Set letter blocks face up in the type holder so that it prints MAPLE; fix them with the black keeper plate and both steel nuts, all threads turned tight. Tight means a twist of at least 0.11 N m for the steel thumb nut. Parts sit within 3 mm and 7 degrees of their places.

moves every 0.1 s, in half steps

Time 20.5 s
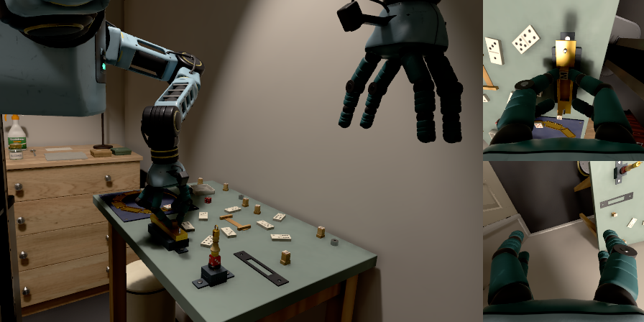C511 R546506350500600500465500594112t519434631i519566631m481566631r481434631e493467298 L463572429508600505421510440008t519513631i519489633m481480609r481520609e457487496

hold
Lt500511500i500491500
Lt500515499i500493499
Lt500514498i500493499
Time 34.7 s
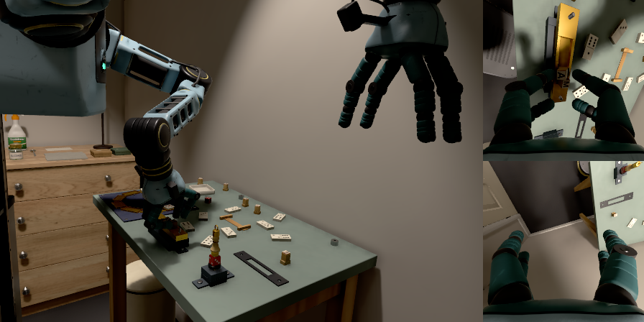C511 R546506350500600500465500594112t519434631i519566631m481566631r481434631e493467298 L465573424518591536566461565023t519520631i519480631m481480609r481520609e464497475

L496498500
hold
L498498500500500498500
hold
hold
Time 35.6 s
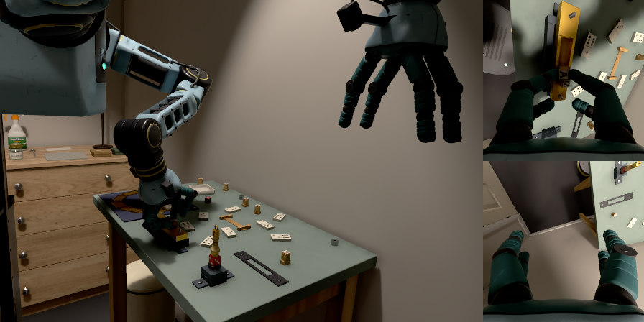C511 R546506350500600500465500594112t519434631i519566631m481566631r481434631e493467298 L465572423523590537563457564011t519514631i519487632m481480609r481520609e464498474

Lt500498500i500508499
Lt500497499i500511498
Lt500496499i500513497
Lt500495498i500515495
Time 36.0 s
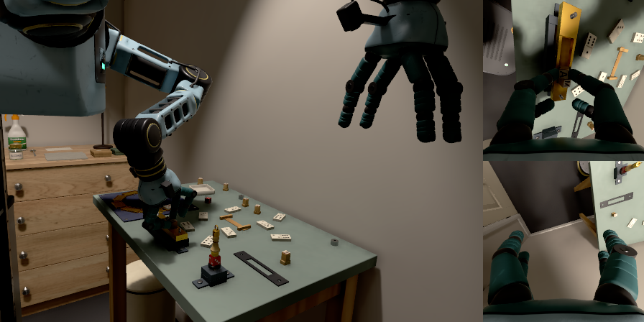C511 R546506350500600500465500594112t519434631i519566631m481566631r481434631e493467298 L465572423523590537564457564009t519513632i519488633m481480609r481520609e464498474

Lt499494498i500516493
Lt499493497i500516493
Li500516493
Lt500492497i500516493
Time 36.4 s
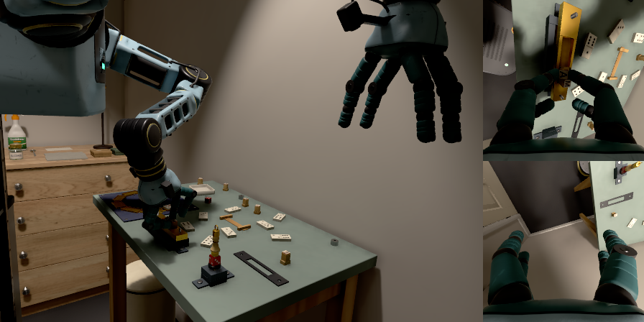C511 R546506350500600500465500594112t519434631i519566631m481566631r481434631e493467298 L465572423523590537564458565008t518513631i519488633m481480609r481520609e464498474

Lt501492497
Lt502492497
hold
L500498504
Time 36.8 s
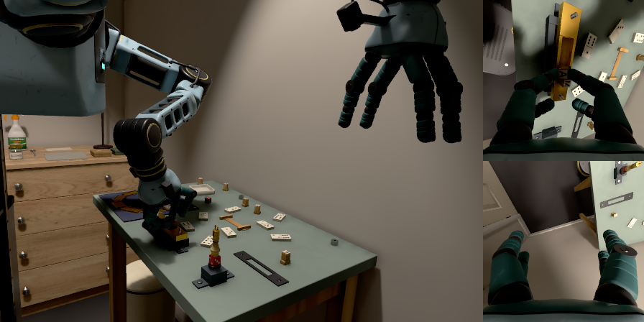C511 R546506350500600500465500594112t519434631i519566631m481566631r481434631e493467298 L465572423523590537564458565008t520512631i519488633m481480609r481520609e464498474

L500494504500502500500
L500490504500506508500
L498488504498510516500
L498486504490508522500
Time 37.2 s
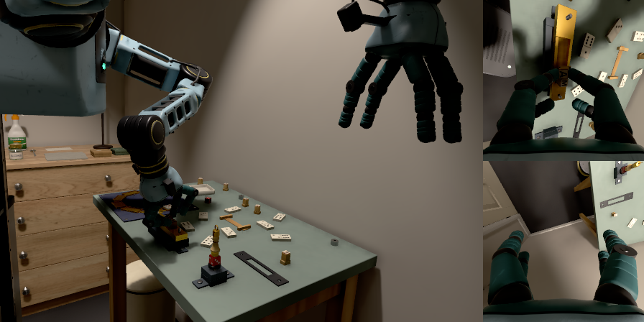C511 R546507350500600500465500594112t519434631i519566631m481566631r481434631e493467298 L465571424521591536566460563008t520512631i519488633m481480609r481520609e464497475

L498486506484506528500
L500488508478502530500
L502492510476500532500
L502494508478500528500
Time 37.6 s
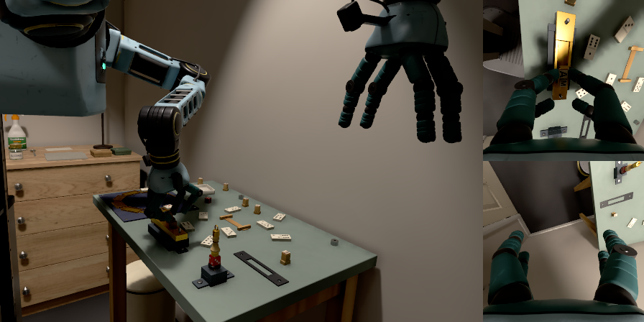C511 R546506350500600500465500594112t519434631i519566631m481566631r481434631e493467298 L465570424505597526573479565008t520512631i519488633m481480609r481520609e462495482

L502498506482500522500
L500500504488500514500
hold
hold
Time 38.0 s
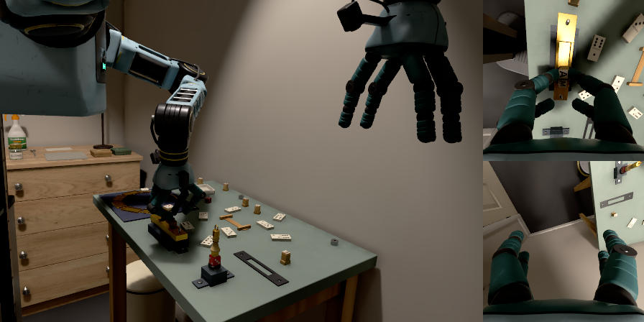C511 R546506350500600500465500594112t519434631i519566631m481566631r481434631e492467298 L465570425497598520574489566008t520512631i519488633m481480609r481520609e460495487

hold
hold
L498500500496508504500
L496500500492514508500
L496500500490520510500
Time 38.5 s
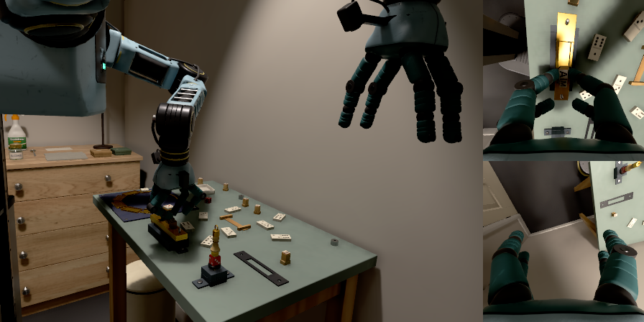C511 R546506350500600500465500594112t519434631i519566631m481566631r481434631e493467298 L465570425496598518577492564008t520512631i519488633m481480609r481520609e460495488

L496500500488520510500
L498502498
L500504496494508504500
L500508496498504502500
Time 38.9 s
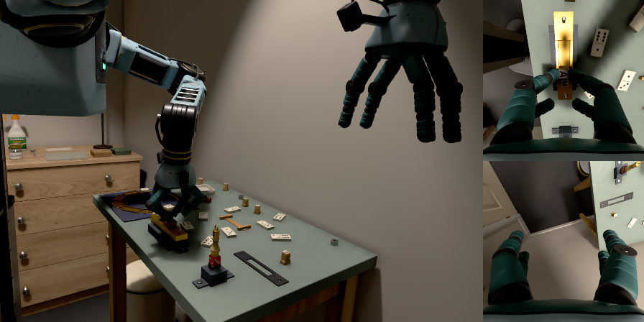C511 R546506350500600500465500594112t519434631i519566631m481566631r481434631e493467298 L465570424493599514582498558008t520512631i519488633m481480609r481520609e459495489

L498510498
hold
L496506500
L494502498
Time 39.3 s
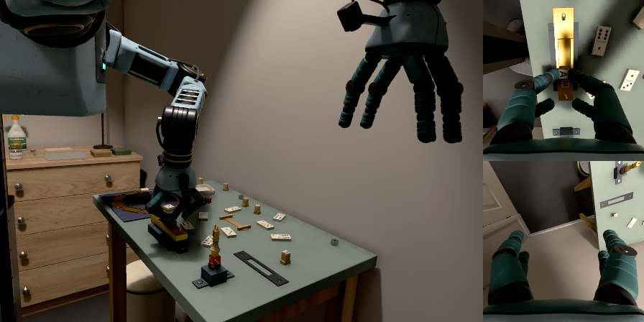C511 R546507350500600500465500594112t519434631i519566631m481566631r481434631e492467298 L465571424492599514582499557008t520512631i519488633m481480609r481520609e459495489

hold
L496502500496500504500
L500504502492500510500
L502506502488500514500
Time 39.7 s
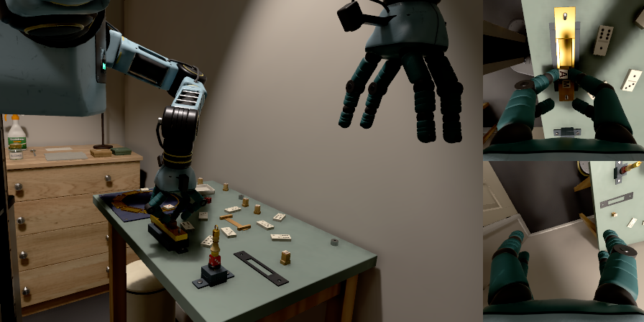C511 R546507350500600500465500594112t519434631i519566631m481566631r481434631e493467298 L465572424490599513583501556008t520513631i519489633m481480609r481520609e459496489

L504506502486500518500
L504506504486500518500
L506504502486500516500
L504504500
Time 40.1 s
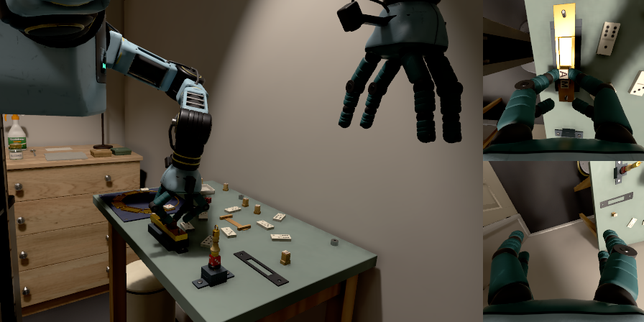C511 R546506350500600500465500594112t519434631i519566631m481566631r481434631e492467298 L466573424481598506582513556008t520513631i519489633m481480609r481520609e457497491

L502502500
hold
hold
hold
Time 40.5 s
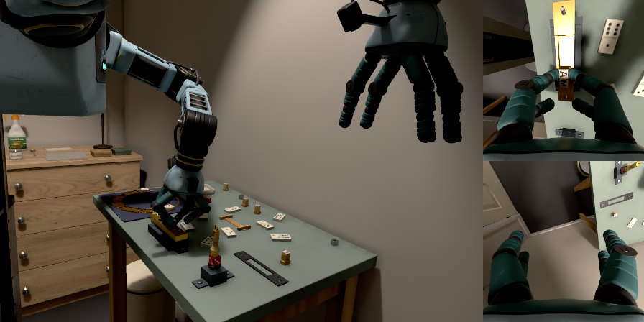C511 R546506350500600500465500594112t519434631i519566631m481566631r481434631e492467298 L466573423479598503582516556008t520513631i519489633m481480609r481520609e457497492

hold
Lt500508500i500492500
Lt500514499
Lt500515499i500493499
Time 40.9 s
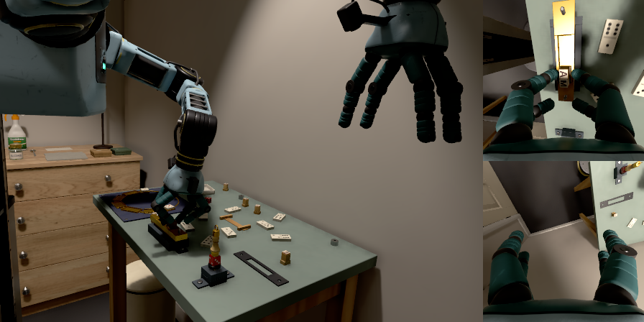C511 R546506350500600500465500594112t519434631i519566631m481566631r481434631e492467298 L466573423479598503582516556017t520519631i519485633m481480609r481520609e457497492

Lt500508500i500492499
Lt499498501i500497499
Lt499494501i500499499
Lt499494500
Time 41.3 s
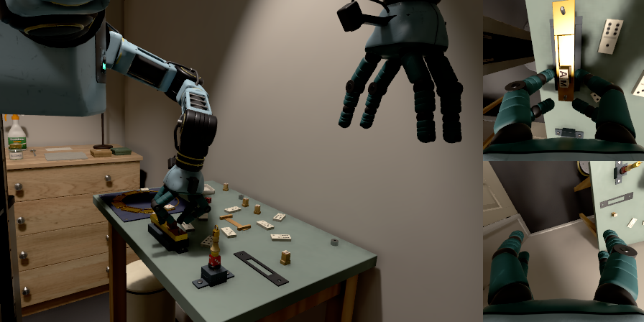C511 R546506350500600500465500594112t519434631i519566631m481566631r481434631e492467298 L466573423479598503582516556026t519523631i519480631m481480609r481520609e457497492

hold
Lt500498500
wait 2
L498490500
L498478502
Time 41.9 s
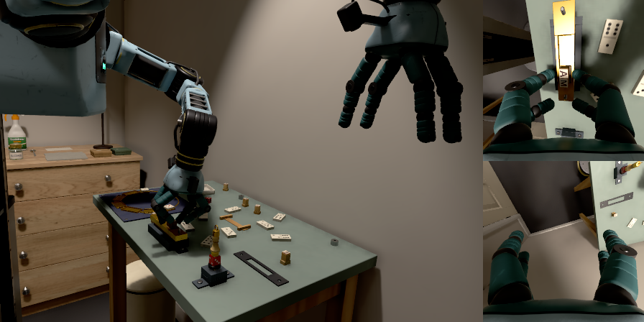C511 R546506350500600500465500594112t519434631i519566631m481566631r481434631e492467298 L466573423479598503582516556023t519520631i519480631m481480609r481520609e457497492

L500464508500502500500
L502456520502504500500
L506462542502510500500e494466526
L513476566504516500500
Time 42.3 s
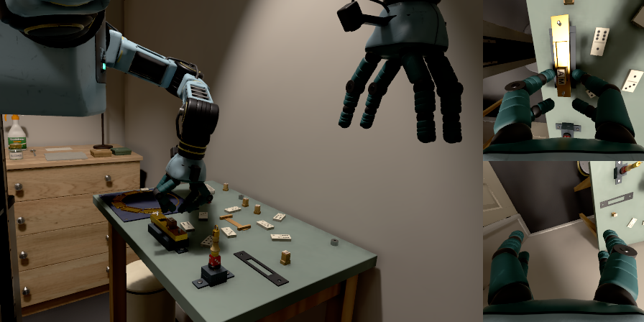C511 R546507350500600500465500594112t519434631i519566631m481566631r481434631e492467298 L467567427479598505583515553023t519520631i519480631m481480609r481520609e456494494

L517490598506522498500
L523496624508526498500
L527500644508530496500
L530500654508530496500
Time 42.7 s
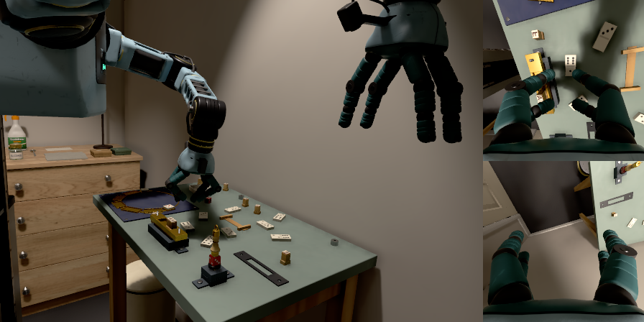C511 R546506350500600500465500594112t519434631i519566631m481566631r481434631e493468298 L471566445482598510590513542023t519520631i519480631m481480609r481520609e450488503

L530500660508532496500
L532500662508532496500
L530500664508532496500
L532500664510532494500e432470545
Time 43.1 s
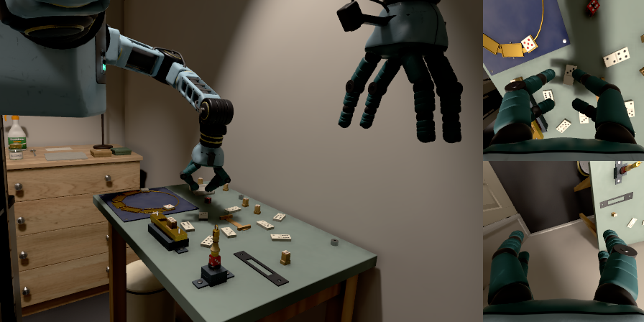C511 R546506350500600500465500594112t519434631i519566631m481566631r481434631e492468298 L477566470486598516596509526023t519520631i519480631m481480609r481520609e439483514

L532500664510532494500e434474539
L532500666510532494500e438474533
L532500666508532494500
L532500666508532494500
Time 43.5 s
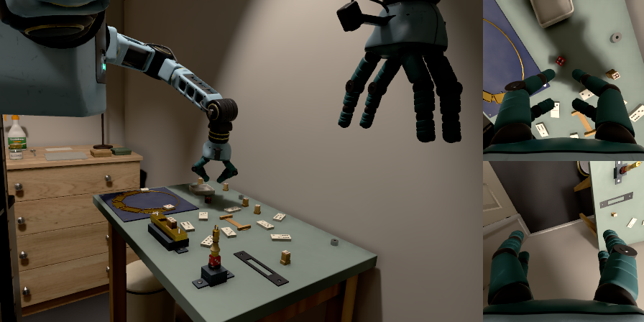C511 R546506351500600500465500594112t519434631i519566631m481566631r481434631e492468298 L482566495492597522599506510023t519520631i519480631m481480609r481520609e429479519

L530500666508532492500
L530502662508532492500
L526504650508530492500
L523510632506528492500
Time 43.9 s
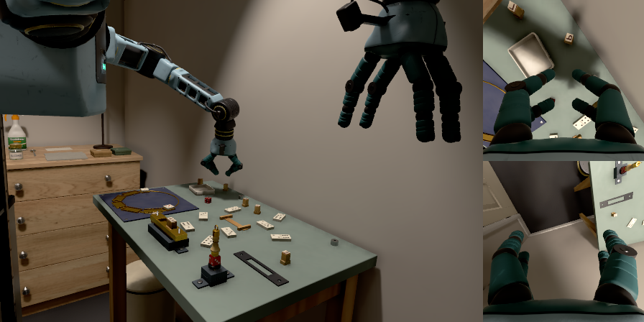C511 R546506351500600500465500594112t519434631i519566631m481566631r481434631e492468298 L487567520499597525600502494023t519520631i519480631m481480609r481520609e422479522

L517524604506522494500
L513534576504518494500
L506536546
L502532522
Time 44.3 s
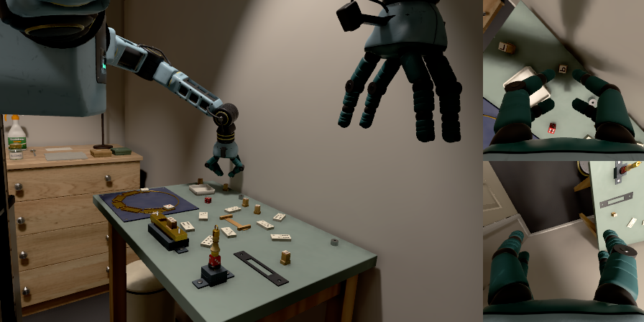C511 R546506351500600500465500594112t519434631i519566631m481566631r481434631e492468298 L489572531504596526599500485023t519520631i519480631m481480609r481520609e421480522

L500520508
L500512502
hold
hold
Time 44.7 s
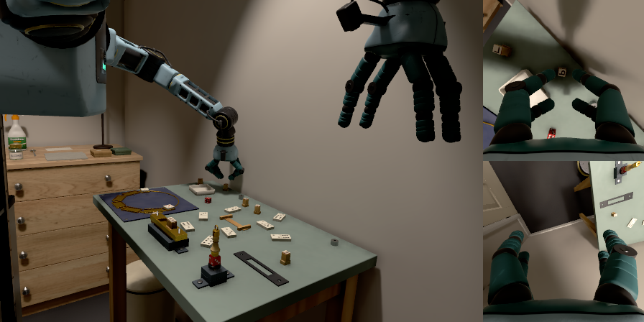C511 R546506351500600500465500594112t519434631i519566631m481566631r481434631e492468298 L490574532504596527599500484023t519520631i519480631m481480609r481520609e421481522

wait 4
L498498498
hold
hold
L498502498
L498508498
L496518496
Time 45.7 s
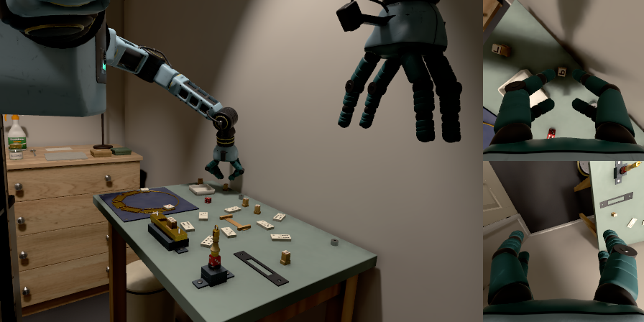C511 R546506351500600500465500594112t519434631i519566631m481566631r481434631e492468298 L490574532505596527599500484023t519520631i519480631m481480609r481520609e421482522

L494526496
L494530496
L496532496
L498526498e518506494
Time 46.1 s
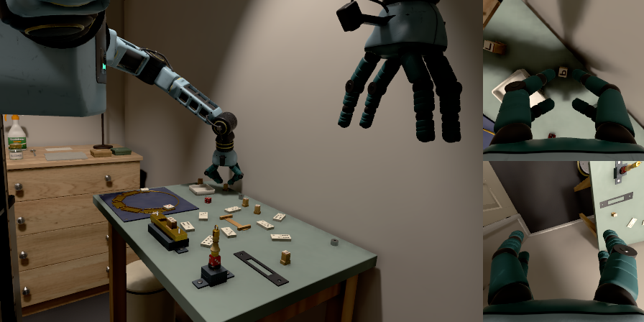C511 R546506351500600500465500594112t519434631i519566631m481566631r481434631e492468298 L489578531504596527599500484023t519520631i519480631m481480609r481520609e423483521

L498520498
hold
hold
L498500500
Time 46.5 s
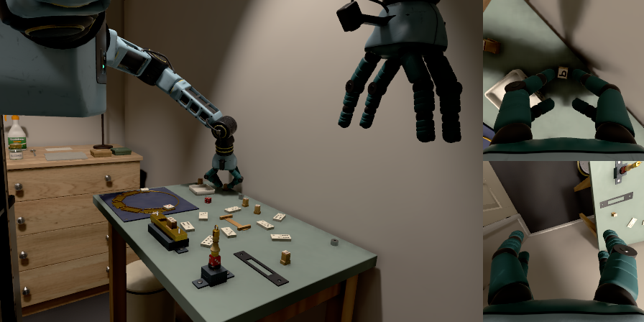C511 R546506351500600500465500594112t519434631i519566631m481566631r481434631e492468298 L489581531505596527599500484023t519520631i519480631m481480609r481520609e424484521

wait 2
Lt500493500i500508501
hold
Li500509500
Li500507499
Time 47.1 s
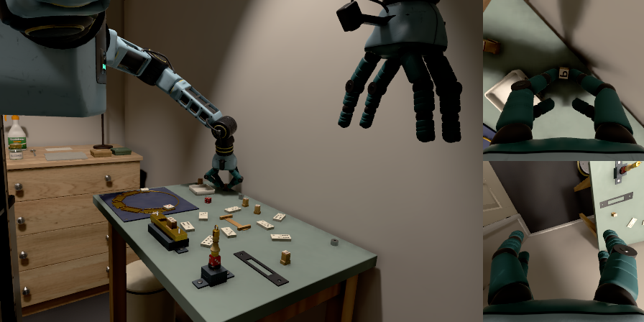C511 R546506351500600500465500594112t519434631i519566631m481566631r481434631e492468298 L489581531505596527599500484011t519514631i519487632m481480609r481520609e424484521

Lt499498500i500509498
Lt499496499i500512497
Lt499494499i500513496
Lt500492498i500514494
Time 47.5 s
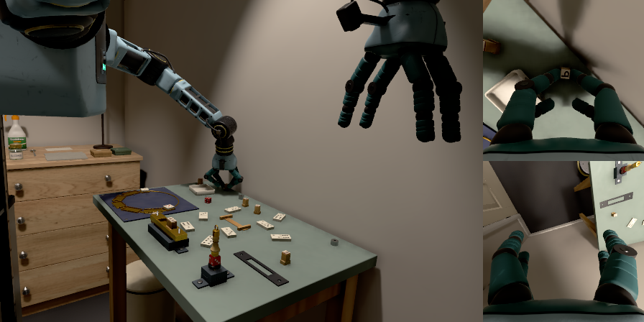C511 R546506351500600500465500594112t519434631i519566631m481566631r481434631e492468298 L489581531505596527599500484008t518515632i519490632m481480609r481520609e424484521

Lt500490497i500516493
Lt501489495
hold
hold
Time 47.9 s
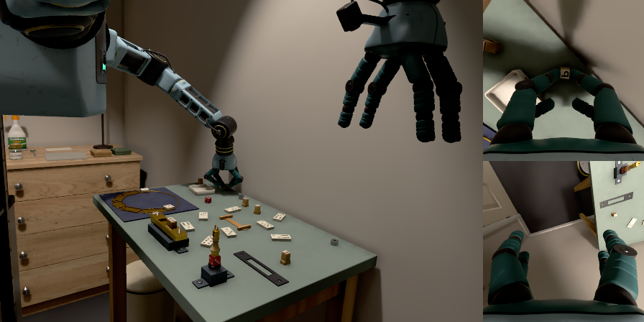C511 R546506351500600500465500594112t519434631i519566631m481566631r481434631e492468298 L489581531505596527599500484007t519514632i519490632m481480609r481520609e424484521

L498488498
L498474498
L496448488500498500500
L492428474500492500500
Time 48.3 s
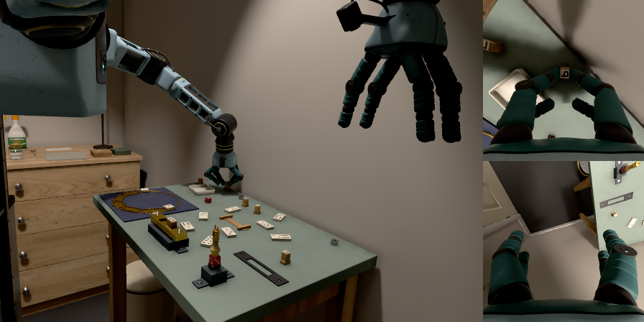C511 R546506351500600500465500594112t519434631i519566631m481566631r481434631e492468298 L489578531505596527599500484007t519514631i519490633m481480609r481520609e423482521

L485418448500484500500
L479422420500476500500
L473442388500470500500
L467462364500464500500
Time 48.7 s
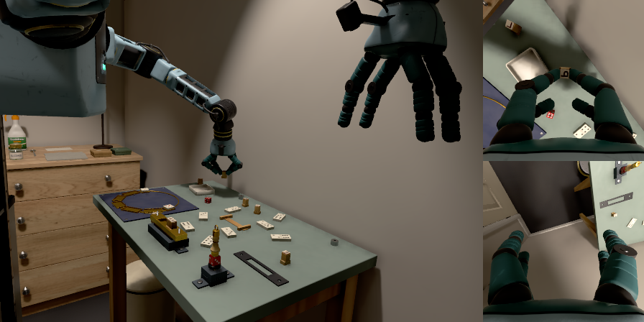C511 R546506351500600500465500594112t519434631i519566631m481566631r481434631e492468298 L487567521503596527600499494007t519513631i519490633m481480609r481520609e419478523

L462482344498462500500
L460492336498460498500e548504486
L458496330498458498500e564510477
L456498330498458500500e574514471
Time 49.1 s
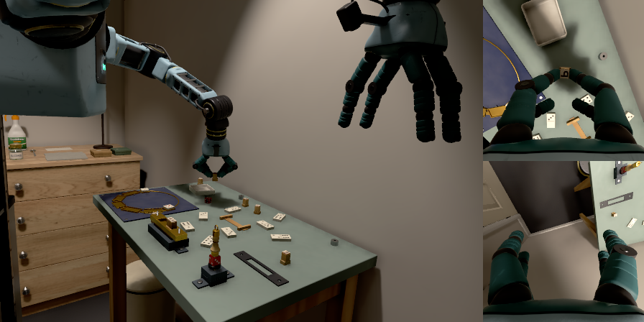C511 R546506351500600500465500594112t519434631i519566631m481566631r481434631e493468298 L481564497498596527599497515007t519513631i519490633m481480609r481520609e425479521

L454500330498458500500e582520463
L454500330498458500500
L454500330498458498500
L454500330498458498500
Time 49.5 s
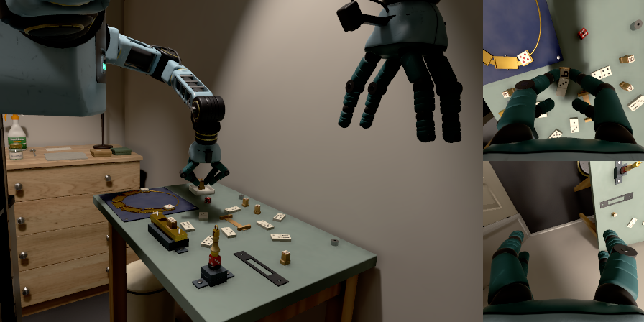C511 R546506351500600500465500594112t519434631i519566631m481566631r481434631e493467298 L475564471493596526593497536007t519513631i519490633m481480609r481520609e437482515

L454500330498460498500
L454500332498460498500
L456500342498460498500
L461500356498460498500e569544405
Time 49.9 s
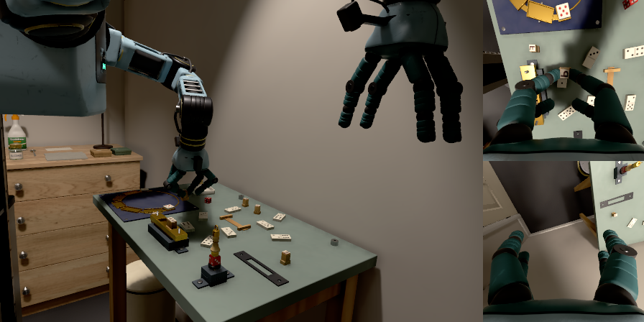C511 R546506350500600500465500594112t519434631i519566631m481566631r481434631e492467298 L468564446489596524583495555007t519513631i519490633m481480609r481520609e451490502

L465502380498466500500
L473504406498472500500
L479516438498482500500
L488528466
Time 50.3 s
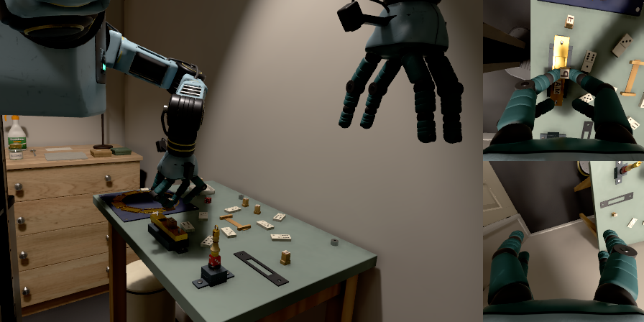C511 R546507350500600500465500594112t519434631i519566631m481566631r481434631e493468298 L464565430486596522574495567007t519513631i519490633m481480609r481520609e458495490

L492532484
L496528494
L498518498500498500500
L498510500
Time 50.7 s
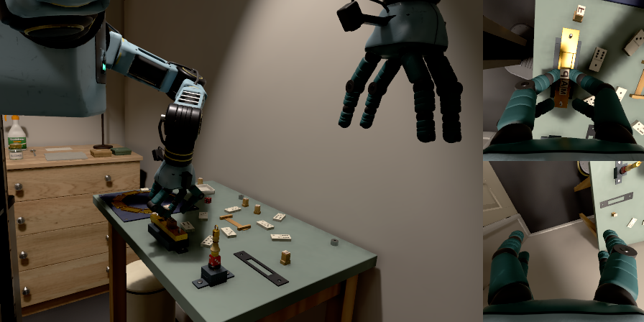C511 R546506350500600500465500594112t519434631i519566631m481566631r481434631e493468298 L463569427485597521572496569007t519513631i519490633m481480609r481520609e458498488

hold
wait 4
L498500502
hold
hold
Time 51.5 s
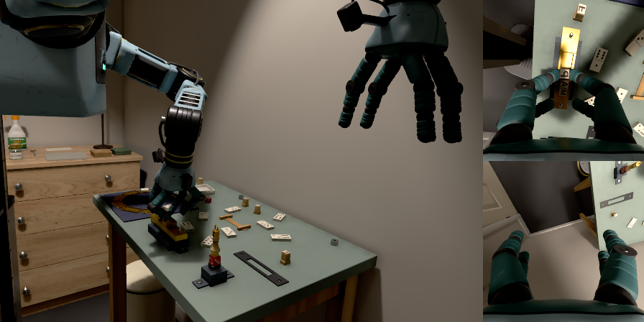C511 R546506350500600500465500594112t519434631i519566631m481566631r481434631e493468298 L463570427485596522571495570007t519513631i519490633m481480609r481520609e458498488

L496500502502506496500
L496502502504510494500
L494502502506516492500
L494502500508516492500
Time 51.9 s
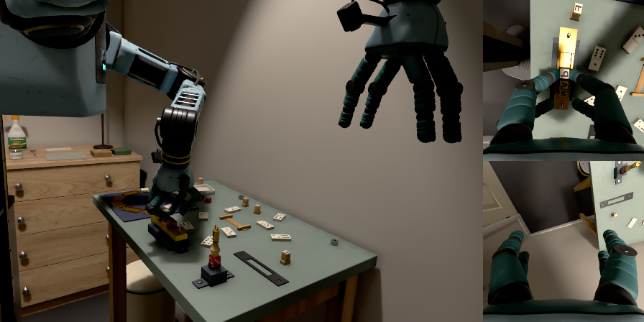C511 R546506350500600500465500594112t519434631i519566631m481566631r481434631e493468298 L463571427489596524575492566007t519513631i519490633m481480609r481520609e459498487

L498502498506512494500
L498504498
L500506498
L498508498
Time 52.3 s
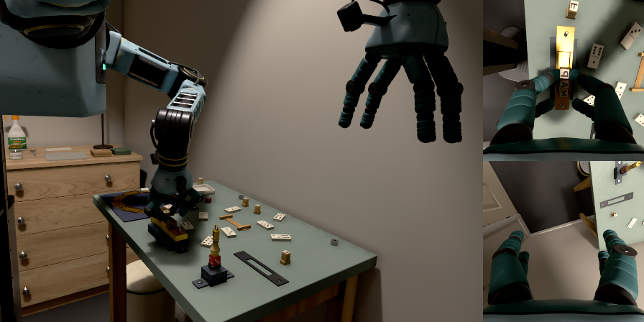C511 R546507350500600500465500594112t519434631i519566631m481566631r481434631e493468298 L463571427492596527577489563007t519513631i519490633m481480609r481520609e460498486

L498508498
L496506498
hold
L494502500
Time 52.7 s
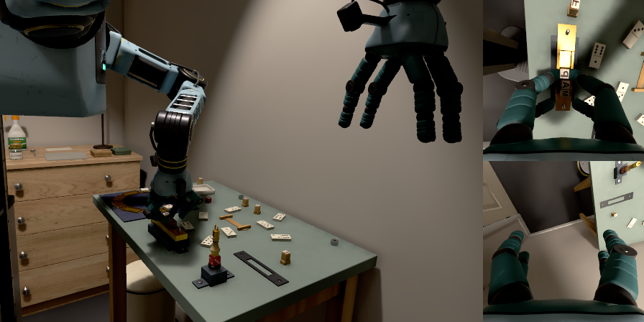C511 R546506350500600500465500594112t519434631i519566631m481566631r481434631e493468298 L463572427492596527577489562007t519513631i519490633m481480609r481520609e460498485

L496502500496500504500
L498504502492500510500
L502504502488500514500
L504506504486500518500
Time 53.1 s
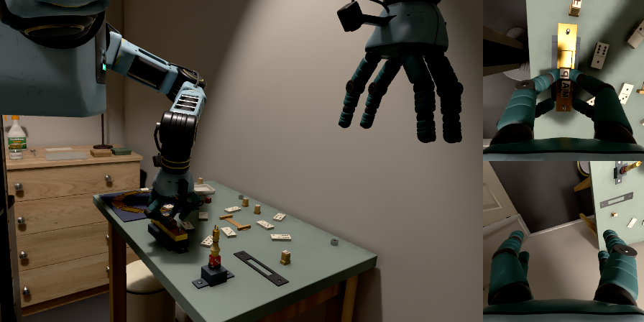C511 R546507350500600500465500594112t519434631i519566631m481566631r481434631e493468298 L463573427487596523578495563007t519513631i519490633m481480609r481520609e459499486

L504506502486500518500
L506506502488500516500
L504504500490500510500
hold
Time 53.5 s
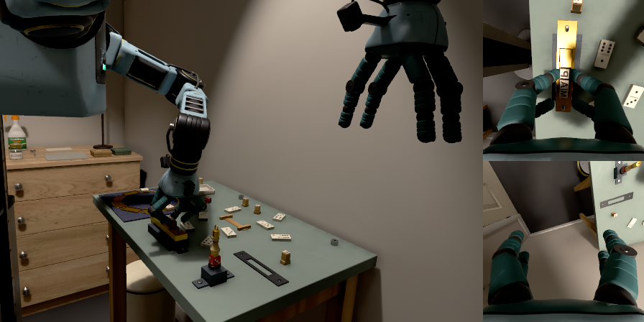C511 R546506350500600500465500594112t519434631i519566631m481566631r481434631e493468298 L464574426479596517578506563007t519513631i519490633m481480609r481520609e458499488

L500500500
hold
L498500500500500500500
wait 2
Lt500507500i500492500
